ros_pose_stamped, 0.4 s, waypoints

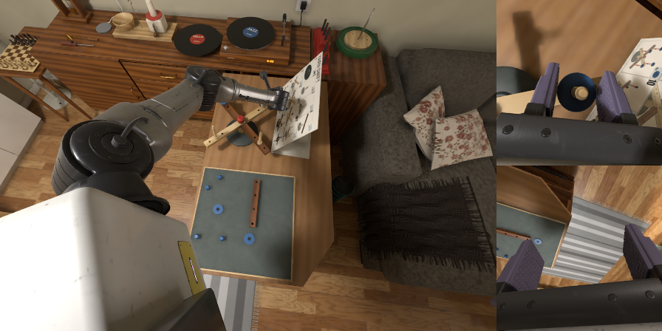R 545 -252 513, 0 0 -100, 0 -100 0, 94. L 523 617 165, 8 73 -68, 99 -10 0, 45. Base. Head 66 68. Camera 183 52 907, 16 35 -92, 91 -41 0
right_pose: {position: {x: 0.5454, y: -0.2516, z: 0.5133}, orientation: {x: 1.000, y: 0.000, z: 0.000, w: 0.000}}
right_gripper: {position: 0.0940}
left_pose: {position: {x: 0.5226, y: 0.6175, z: 0.1649}, orientation: {x: -0.680, y: -0.614, z: -0.298, w: 0.267}}
left_gripper: {position: 0.0449}
base: {forward: 0.0000, left: 0.0000, turn_left: 0.000}
head: {pan: 1.151, tilt: 1.181}

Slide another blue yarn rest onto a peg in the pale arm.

right_pose: {position: {x: 0.5452, y: -0.2520, z: 0.5132}, orientation: {x: 1.000, y: 0.000, z: 0.000, w: 0.000}}
left_pose: {position: {x: 0.5216, y: 0.6172, z: 0.1296}, orientation: {x: -0.679, y: -0.616, z: -0.297, w: 0.267}}
left_gripper: {position: 0.0356}
head: {pan: 1.149, tilt: 1.181}
